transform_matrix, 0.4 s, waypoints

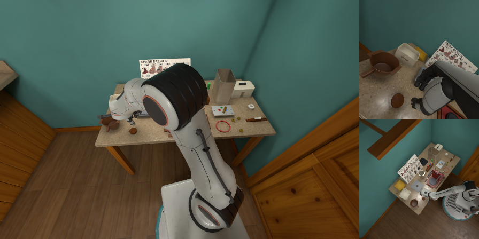R 625 298 120, 7 -1 -100, 99 -7 7, 34, tips 21 39 177, 34 94 178, 9 94 178, -14 57 94, -31 56 85. Base. Camera 16 139 785, 62 -15 -77, -24 -97 0
matrix: 0.074 0.995 0.073 0.625 0.997 -0.074 -0.010 0.298 -0.004 0.073 -0.997 0.120; gripper: 0.034; thumb: 0.021 0.039 0.177; index: 0.034 0.094 0.178; middle: 0.009 0.094 0.178; ring: -0.014 0.057 0.094; little: -0.031 0.056 0.085
base: 0.000 0.000 0.000

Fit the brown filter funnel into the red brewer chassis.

matrix: -0.388 0.921 0.044 0.626 0.922 0.388 0.011 0.357 -0.007 0.045 -0.999 0.131; gripper: 0.033; thumb: 0.022 0.039 0.176; index: 0.033 0.094 0.178; little: -0.030 0.056 0.085
